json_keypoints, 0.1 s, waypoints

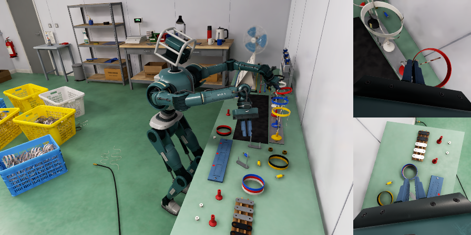R 629 -287 275, 30 -40 -87, -77 -64 2, 15. L 592 501 222, 43 49 -76, 85 -51 15, 4. Base. Camera 906 -1235 887, -52 71 -47, 83 56 -6
{"right": {"points": [592.5, -239.3, 378.8, 642.5, -275.7, 274.4, 615.7, -298.1, 275.2]}, "left": {"points": [540.7, 442.1, 313.0, 602.1, 494.5, 223.5, 581.8, 506.7, 219.8]}, "base": [0.0, 0.0, 0.000]}

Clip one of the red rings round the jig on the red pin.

{"right": {"points": [593.0, -238.7, 377.6, 642.8, -275.0, 273.2, 616.0, -297.3, 274.0]}, "left": {"points": [559.1, 445.9, 321.8, 606.5, 497.6, 223.8, 589.1, 507.7, 222.9]}, "base": [0.1, -0.2, 0.000]}
